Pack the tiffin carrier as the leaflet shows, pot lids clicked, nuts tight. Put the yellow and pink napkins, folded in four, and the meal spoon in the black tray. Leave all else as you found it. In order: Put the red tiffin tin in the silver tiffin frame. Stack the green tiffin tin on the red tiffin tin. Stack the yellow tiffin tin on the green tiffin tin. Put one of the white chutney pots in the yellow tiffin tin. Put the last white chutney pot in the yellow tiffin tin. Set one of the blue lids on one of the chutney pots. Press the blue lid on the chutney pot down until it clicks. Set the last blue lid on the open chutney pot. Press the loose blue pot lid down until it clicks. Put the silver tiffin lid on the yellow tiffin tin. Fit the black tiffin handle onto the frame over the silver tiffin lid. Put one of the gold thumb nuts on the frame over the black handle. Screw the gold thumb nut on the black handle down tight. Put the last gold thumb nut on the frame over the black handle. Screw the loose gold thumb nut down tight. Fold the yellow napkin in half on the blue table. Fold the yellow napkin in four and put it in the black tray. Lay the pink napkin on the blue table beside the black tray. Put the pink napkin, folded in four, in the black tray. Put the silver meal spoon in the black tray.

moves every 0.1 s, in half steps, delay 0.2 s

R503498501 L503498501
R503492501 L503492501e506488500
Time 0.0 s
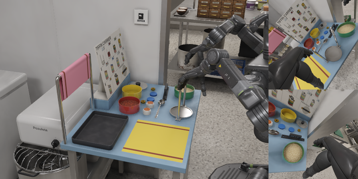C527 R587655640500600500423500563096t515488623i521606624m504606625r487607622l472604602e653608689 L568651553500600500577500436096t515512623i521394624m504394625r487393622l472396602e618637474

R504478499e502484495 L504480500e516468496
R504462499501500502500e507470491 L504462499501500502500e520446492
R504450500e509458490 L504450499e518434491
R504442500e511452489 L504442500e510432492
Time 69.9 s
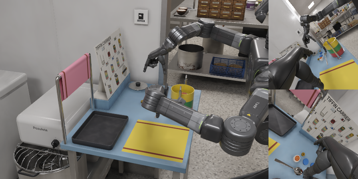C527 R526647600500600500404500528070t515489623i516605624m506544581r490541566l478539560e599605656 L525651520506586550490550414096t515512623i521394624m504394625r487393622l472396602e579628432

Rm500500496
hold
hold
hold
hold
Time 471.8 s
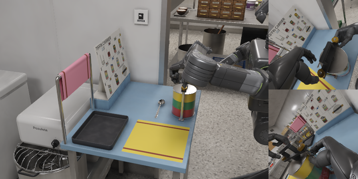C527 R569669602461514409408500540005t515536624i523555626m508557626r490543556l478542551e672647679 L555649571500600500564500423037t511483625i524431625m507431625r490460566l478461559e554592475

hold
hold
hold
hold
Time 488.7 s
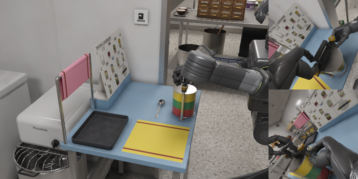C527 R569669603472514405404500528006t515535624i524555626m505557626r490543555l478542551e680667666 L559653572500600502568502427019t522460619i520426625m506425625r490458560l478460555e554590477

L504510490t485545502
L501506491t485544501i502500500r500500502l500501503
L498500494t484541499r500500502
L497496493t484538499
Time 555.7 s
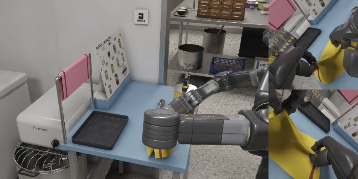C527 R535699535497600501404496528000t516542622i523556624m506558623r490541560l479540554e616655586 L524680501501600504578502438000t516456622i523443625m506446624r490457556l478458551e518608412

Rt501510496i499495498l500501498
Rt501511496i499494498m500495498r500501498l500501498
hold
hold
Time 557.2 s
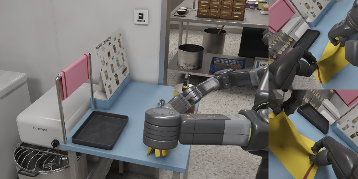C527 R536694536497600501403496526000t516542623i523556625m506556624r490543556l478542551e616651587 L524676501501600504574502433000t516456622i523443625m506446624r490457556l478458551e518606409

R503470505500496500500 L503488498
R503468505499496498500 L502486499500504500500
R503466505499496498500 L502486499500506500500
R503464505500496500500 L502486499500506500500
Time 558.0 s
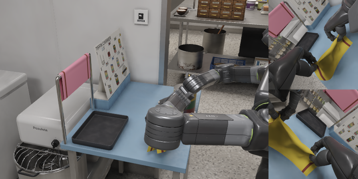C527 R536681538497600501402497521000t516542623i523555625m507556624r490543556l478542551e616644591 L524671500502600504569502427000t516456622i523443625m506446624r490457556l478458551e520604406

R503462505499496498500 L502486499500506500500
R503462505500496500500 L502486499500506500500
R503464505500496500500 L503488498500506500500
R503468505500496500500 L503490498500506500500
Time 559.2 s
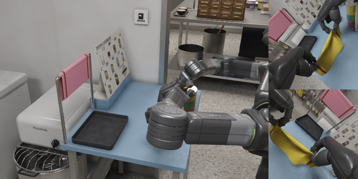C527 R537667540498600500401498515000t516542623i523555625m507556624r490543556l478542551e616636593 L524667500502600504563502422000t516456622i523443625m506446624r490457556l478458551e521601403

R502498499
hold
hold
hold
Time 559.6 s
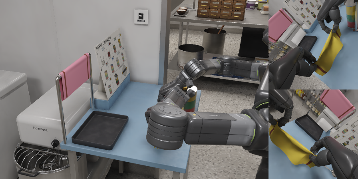C527 R537667540498600500401498515000t516542623i523555625m507556624r490543556l478542551e616636593 L524667500502600504563502422000t516456622i523443625m506446624r490457556l478458551e521601403

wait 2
R503498498 L503496498
R505498487 L506498488
R509500474 L509498474
R513500459 L513500459
R516500450 L518500449
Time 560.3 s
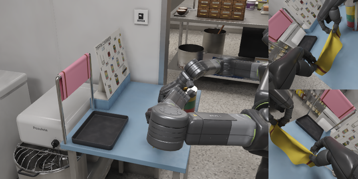C527 R538667538498600500401498515000t516542623i523555625m507556624r490543556l478542551e615637592 L525667497502600504563502422000t516456622i523443625m506446624r490457556l478458551e522601400

R518500446e468510479 L519502443
R518500446e467512477 L517502444
R513506456500500497500 L512506455
R505512469 L507508468497500500500
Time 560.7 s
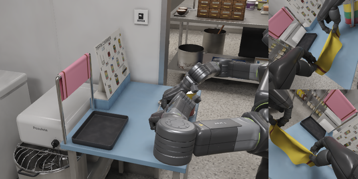C527 R541668527498600500401498515000t516542623i523555625m507556624r490543556l478542551e609639588 L528668486502600505563503422000t516456622i523443625m506446624r490457556l478458551e526604389

R500516486498500497500 L503516483498500497500
R497520495498498497500 L498520494497500495500
R494522502498498494500 L493522500497500495500
R492524506 L491522504498502494500e496504505
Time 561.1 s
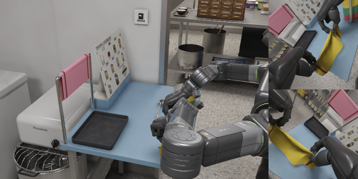C527 R541671522500600500401500515000t516542623i523555625m507556624r490543556l478542551e606640586 L529671481504600503563500422000t516456622i523443625m506446624r490457556l478458551e528607384

R490522507498500497500 L489522505499500496500e495502511
R489522505498502497500 L489522505499500496500e495502506
R488522504498500494500 L489522505499500496500
R486518505498500494500 L486518505498500494500
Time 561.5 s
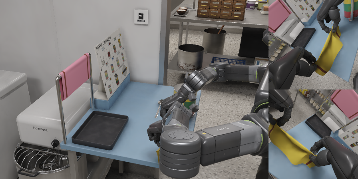C527 R539676523504600498401504515000t516542623i523555625m507556624r490543556l478542551e606642585 L526676482507600502562497422000t516456622i523443625m506446624r490457556l478458551e527607386

R485516506498500494500 L485518506498500494500
R483516507498500494500 L483516507498500494500
R483516507498500494500 L483516507498500494500
R481516508499500496500 L480514507499500496500
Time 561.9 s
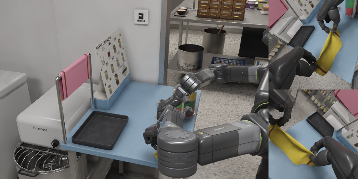C527 R535680524509600497401509514000t516542623i523555625m507556624r490543556l478542551e605643583 L523681483512599501562493422000t516456622i523443625m506446624r490457556l478458551e526609388

R481514508498500497500 L480514507499500496500
R482514505497500495500 L482514505498500494500
R482514505498500494500 L481514508498500494500
R481514508498500494500 L481514508498500494500
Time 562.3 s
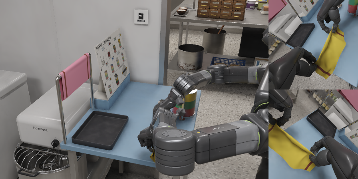C527 R531684526513599496402513514000t516542623i523555625m507556624r490543556l478542551e603644582 L519684484516599500562490422000t516456622i523443625m506446624r490457556l478458551e524609390

R483514507499500496500 L483514507
R486512505498500497500 L486512505498500497500
R491508504498500497500 L491508504498500497500
R493504505 L495504503
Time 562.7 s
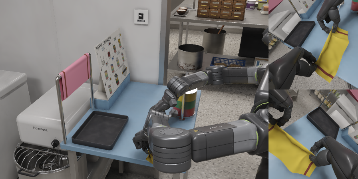C527 R527688527517598495403517514000t516542623i523555625m507556624r490543556l478542551e601644580 L515688486520598499561487422000t516456622i523443625m506446624r490457556l478458551e523610393

L498502501
hold
hold
L503496500
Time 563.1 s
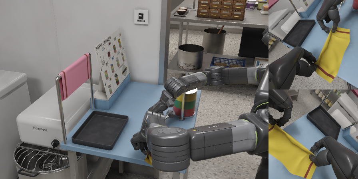C527 R526688527518598494403518514000t516542623i523555625m507556624r490543556l478542551e600644579 L514689486521598498561486422000t516456622i523443625m506446624r490457556l478458551e523610393

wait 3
R502498503 L504498502499500498500
hold
L504498502500500500500
hold
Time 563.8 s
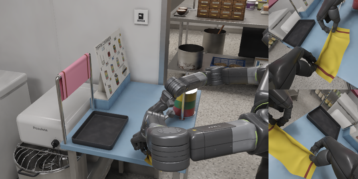C527 R526688527518598494403518514000t516542623i523555625m507556624r490543556l478542551e601644579 L514688486522598498561485422000t516456622i523443625m506446624r490457556l478458551e523610394

hold
hold
Re496490501
Re491464509
Re490440514
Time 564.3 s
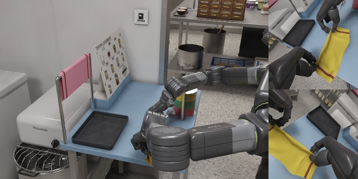C527 R526688527518598494403518514000t516542623i523555625m507556624r490543556l478542551e601644580 L514688486522598498561485422000t516456622i523443625m506446624r490457556l478458551e523610394

Re485412518 Le500492503
Re486414512
Re487428502
R503496500e488430496
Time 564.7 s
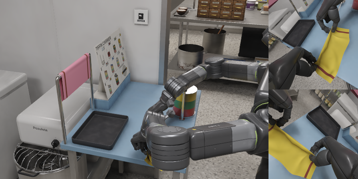C527 R526688527518598495403518514000t516542623i523555625m507556624r490543556l478542551e598630582 L514689486522598498561485422000t516456622i523443625m506446624r490457556l478458551e523609394

Re487430492
Re489448491
hold
R503498500500500500500
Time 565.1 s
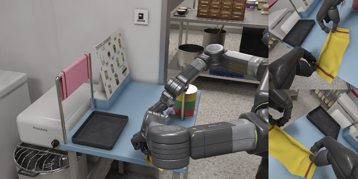C527 R526688527518598494403518514000t516542623i523555625m507556624r490543556l478542551e596617581 L514689486522598498561485422000t516456622i523443625m506446624r490457556l478458551e523610394

R503498500
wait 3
R498500501499500498500 L498500501
R495504503499500496500 L492504503499500498500
R489508505499500496500 L489506505498500494500
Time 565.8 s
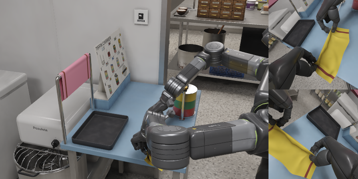C527 R526688527518598494403519514000t516542623i523555625m507556624r490543556l478542551e596616581 L514689486522598498561485422000t516456622i523443625m506446624r490457556l478458551e522610394

R486510508499500496500 L487508506498500494500
R485510506498500494500 L485510506498500494500
R485508506497500495500 L485510506498500494500
R486508505497500495500 L485508506498500494500
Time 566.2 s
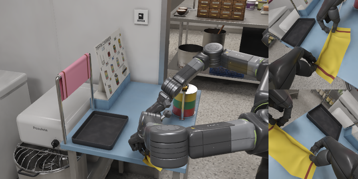C527 R523690528522597494404523514000t516542623i523555625m507556624r490543556l478542551e594618579 L511690487525597497560482422000t516456622i523443625m506446624r490457556l478458551e521610397

R487510506498500494500 L487508506498500494500
R486510505498500494500 L487508506498500494500
R485508506498500494500 L486510505498500494500
R485508506498500494500 L485510506498500494500
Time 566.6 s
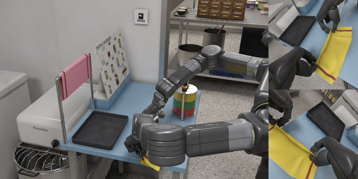C527 R520693529526596492405527513000t516542623i523555625m507556624r490543556l478542551e592620576 L508693488530595496559478422000t516456622i523443625m506446624r490457556l478458551e520612400

R485510506498500494500 L485508506498500494500
R485510506498500494500 L485508506498500494500
R487508506498500494500 L485508506498500494500
R489506505499500496500 L486506505498500494500
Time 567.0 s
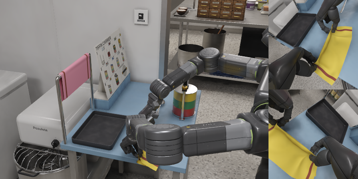C527 R516695530531595491406532513000t516542623i523555625m507556624r490543556l478542551e589622573 L504695489534594494558474423000t516456622i523443625m506446624r490457556l478458551e519614403

R489506505499500496500 L491506504
R492504503498500497500 L494504502499500498500
R495502503 L495502503499500498500
hold
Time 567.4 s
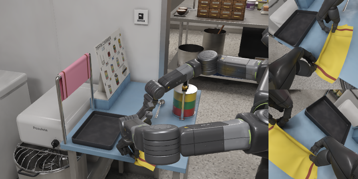C527 R513697531535593490408536513000t516542623i523555625m507556624r490543556l478542551e587624570 L501697490538592493557471423000t516456622i523443625m506446624r490457556l478458551e518616405

R501498502500500500500 L501498502
hold
hold
R502496499
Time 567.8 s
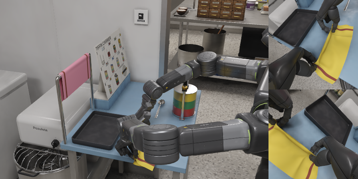C527 R513697531536593489408537512000t516542623i523555625m507556624r490543556l478542551e587625570 L500697490539592493557470423000t516456622i523443625m506446624r490457556l478458551e518616406

R500496500t500512495i499493497 L500496500
R497496502t500508497i499495498m499496498r500499502l500499501 L498494501t500495498i500505498m500502499r500501502l501501501
R497496502t499499500i500500499m499501500r500498506l501497503 L497494502t499504501i500500499m501498501r500502506l501503503
R497494502t499492501i500505500m500505501r500499506l501498505 L497494502t499511502i500496500m501494501l501503507e499492508
R498494504i500504501m500504501r500499508 L497496502i500497501m501494502l500501504e499494508
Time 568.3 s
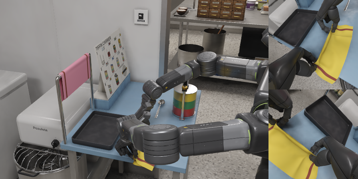C527 R512697531536593489408537512000t516542623i524555625m506556624r490542557l478541552e586625569 L500697490539592493557470423000t516456622i524443625m506446624r490458557l478458552e518616406

R498494504t499489501i500508501m500507501l500500503 L495494503t499512502i501493501m500492501r500500502l500500502
R497496502t500495500i500503500m500503500r500499503 L497496502t500505501i500497501m500497501r500500502l500500502
R496494501t500494500i500506500m500506500r500499501l500500502 L497494502t500506500i500494500m500494500
R497494502t500498500i500502500m500502500 L497494502t500501500i500499500m500499500r500500502
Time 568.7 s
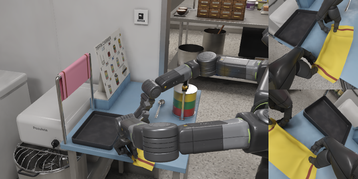C527 R511696532536593489408537512015t515532624i524562625m506562625r490541565l478540557e586624568 L498697491539592493557470423015t515468624i524438625m507438625r490459563l478460557e518615407

R497494502t500494500i500506500m500505500l501500502 L497494502t500506500i500495500m500494500r500500502l500500501
R497494502t500497500i500503500m500502500 L497496502t500502500i500498500m500498500
R497496502t500494500i500506500m500506500 L497496502t500507500i500494500m500494500
R497496502t500497500i500502500m500503500 L497494502t500501500i500499500m500499500
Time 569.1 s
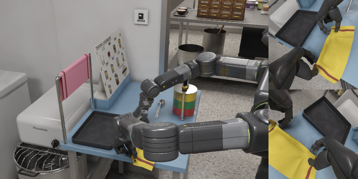C527 R509696532536593489408537512024t515527624i524566625m506566625r490540566l478539559e585624567 L497696491539592493557470423024t515472624i524434626m507434626r490459565l478461559e518615407

R498494501t500494500i500506500m500506500 L497494502t500506500i500494500m500494500
R498494501t500497500i500502500m500502500 L497494502t500501500i500498500m500499500
R497494502t500495500i500505500m500505500 Lt500506500i500494500m500494500
R497496502t500497500i500502500m500502500 L500496503t500502500i500499500m500499500
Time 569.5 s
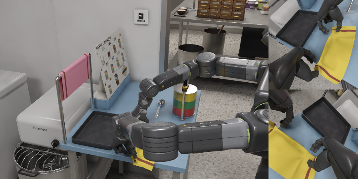C527 R508695532536593489408537512035t515522624i524572625m506572625r490540566l479539559e585624567 L496695491539592493557470423033t515477624i524429626m507429626r490459566l478461559e518615408

Rt500496500i500504500m500504500 L500496503t500505500i500495500m500495500
R501498502
hold
hold
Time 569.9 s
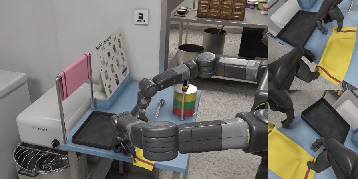C527 R507695533536593489408537512043t515518624i524576625m506576625r490540566l479539559e584624566 L495695492539592493557470423041t515481624i524425626m507425626r490459566l478461559e518615408

hold
R503492500 L500486497
R503486500 L501476494
R503480500 L500466490
R503478500 L502462486501500502500
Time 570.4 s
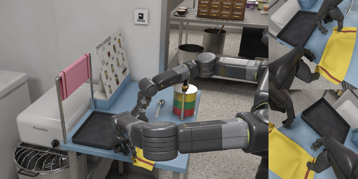C527 R507694533536593489408537512045t515517624i524577625m506577625r490540566l479539559e584624566 L495694491539592493557470423045t514483624i524423626m507423626r490459566l478461559e518614407

R503478500 L505468482509504509500
R504478502 L509480481517508517500
R504478502 L511486480522510521500
R504476502 L513488481523510523500
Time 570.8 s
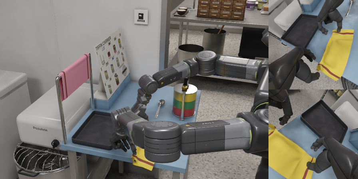C527 R507690533536593489408537512045t515517624i524577625m506577625r490540566l479539559e584622567 L495688488535594496556476421045t514483624i524423626m507423626r490459566l478461559e520613399

R507476503 L515490480524510524500e525504441
R508478504 L517492479524510524500
R513474508503504505500 L514492478524510524500
R516470513507506510500 L514494478523510523500
